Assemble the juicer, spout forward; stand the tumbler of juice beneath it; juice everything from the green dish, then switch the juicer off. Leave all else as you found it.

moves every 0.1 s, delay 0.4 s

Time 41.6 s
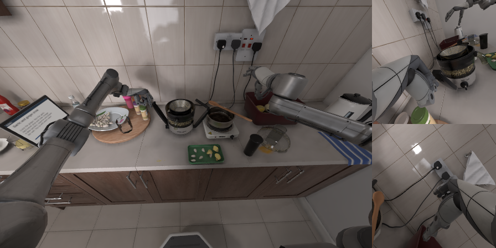C544 R589579401512580559480444580103t509490633i525612635m506613635r489613631e643567284 L444614409542591492421532448000t522453587i519448635m507453580r489456572e400582315 E497543

R538524464485529510500
R530519467486525507500
R523514471488520505500
R516509476491516503500
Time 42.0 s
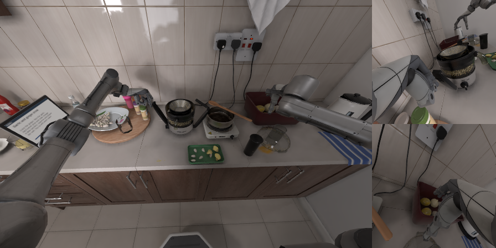C544 R614597388507597524542475587103t509490633i525612635m506613635r489613631e646566277 L444614409542591492421532448000t522453587i519448635m507453580r489456572e400582315 E497543

R510505482494511502500
R505502489496507501500
R502500494
hold
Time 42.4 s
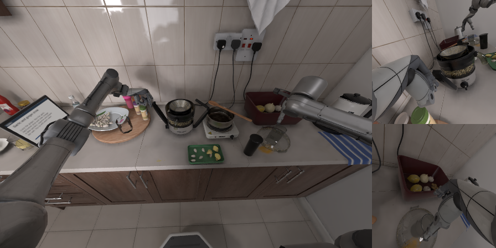C544 R626606374501600505571496571103t509490633i525612635m506613635r489613631e648564273 L444614409542591492421532448000t522453587i519448635m507453580r489456572e400582315 E497543

hold
hold
hold
hold
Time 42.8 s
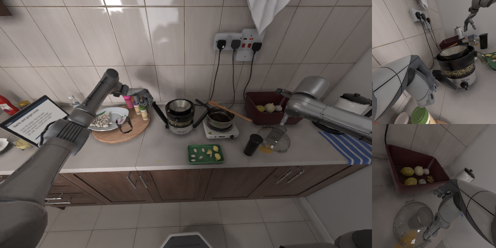C544 R628607370500600500577500564103t509490633i525612635m506613635r489613631e648563272 L444614409542591492421532448000t522453587i519448635m507453580r489456572e400582315 E497543

R498497497
hold
R499498498
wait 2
R499510499t500502501i500498501m500498500r500498500
R499520499t501506501i500494501m500494500r500494500
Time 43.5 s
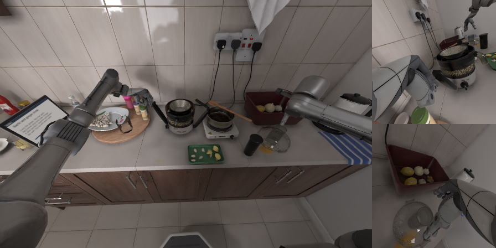C544 R628606370500600500576500565103t509490633i525612635m506613635r489613631e648563272 L444614409542591492421532448000t522453587i519448635m507453580r489456572e400582315 E497543

R499525499i500491500m500491500r500491500
R499524499t501505500i500493499m500495500r500495500
R499523499t501503500i500499498m500495500r500495500
R499522498500500500500t501503500i500501499
R499521498t500503500i500498500m500499500
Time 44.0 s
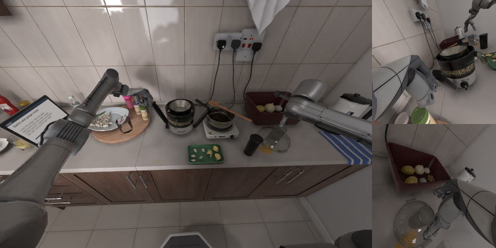C544 R628611370500600500576500564100t509493634i525608636m506610635r489610631e648565272 L444614409542591492421532448000t522453587i519448635m507453580r489456572e400582315 E497543

R499518499t500514501i500490501m500496500
R499511499t500501500i500499500m500499500
Ri500503500
hold
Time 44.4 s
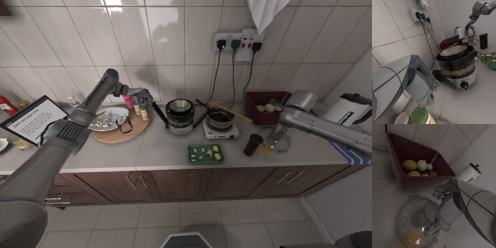C544 R628621370500600500576500565087t510499634i525603635m506602635r489603631e648571272 L444613409542591492421532448000t522453587i519448635m507453580r489456572e400582315 E497543

Rt500499499i500498500m500498500r500498500
Rt501503500i500496500m500495500r500495500
Rt501504500i500496500m500495500r500495500
Rt501505500i500496500m500495500r500495500
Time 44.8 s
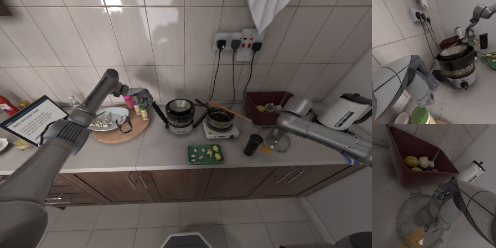C544 R628627370500600500576500565081t511503634i525600636m506601635r489602631e647574272 L444614409542591492421532448000t522453587i519448635m507453580r489456572e400582315 E497543

Rt501504500i500496500m500495500r500495500
Rt501504500i500496500m500495500r500495500
Rt501505500i500496500m500495500r500495500
Ri500496500m500495500r500495500
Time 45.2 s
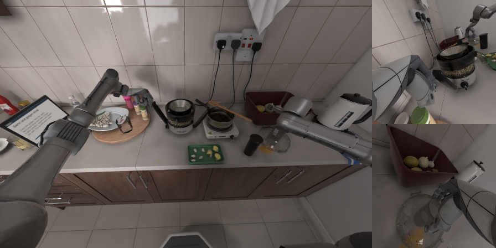C544 R628627370500600500576500565075t511505634i525597636m506596635r489597631e647574272 L444614409542591492421532448000t522453587i519448635m507453580r489456572e400582315 E497543

Rt501504500i500496500m500495500r500495500
Rt501505500i500496500m500499500r500495500
Rt500500501i500495500r500495500
Ri500495500r500495500
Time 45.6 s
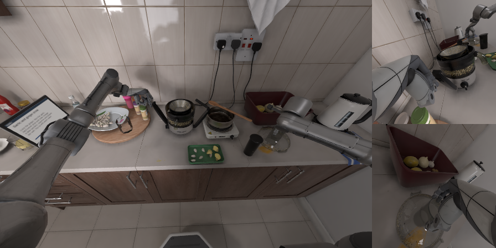C544 R628627370500600500576500565064t512510634i525591636m506590635r489591631e647574272 L444613409542591492421532448000t522453587i519448635m507453580r489456572e400582315 E497543

Rt500499500i500495500r500495500
Rt500499500i500500499r500498500
Rt501513498i500494499m500497499
Rt502527496i499487498m500493499r500497499
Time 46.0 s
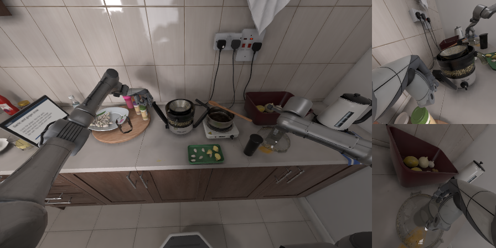C544 R628627370500600500576500565060t512511634i525586636m506589635r489584631e647574272 L444613409542591492421532448000t522453587i519448635m507453580r489456572e400582315 E497543

Rt503536492i499481496m500490498r500494499
Rt502534493
Rt503536492i498477495m500486497
Rt503536492
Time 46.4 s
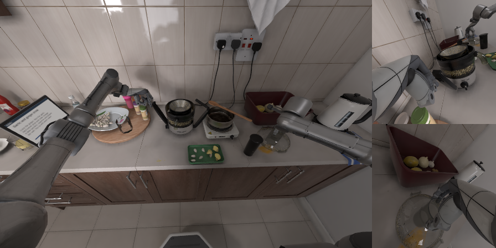C544 R628627370500600500576500565057t512512634i525583635m506588635r489582631e647574272 L444614409542591492421532448000t522453587i519448635m507453580r489456572e400582315 E497543

Rt503537492
R499496498t503538492i498479496m500488498r500494499
R498485498500498500500t503538491
R497472497500497500500t503538491
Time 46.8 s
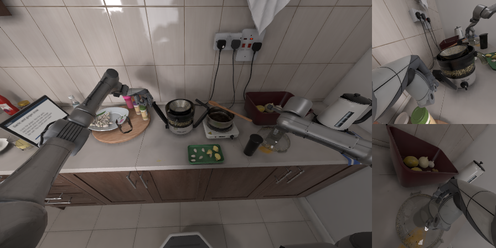C544 R628627370500600500576500565055t512513634i525582635m506586635r489581631e647574272 L444614409542591492421532448000t522453587i519448635m507453580r489456572e400582315 E497543

R494458495500493500500t503538491i498479495
R491449492500489500500t503538491
R485446493500488500500t503538491
R478449495500488500500t503538491
R470453499500487500500t503538491
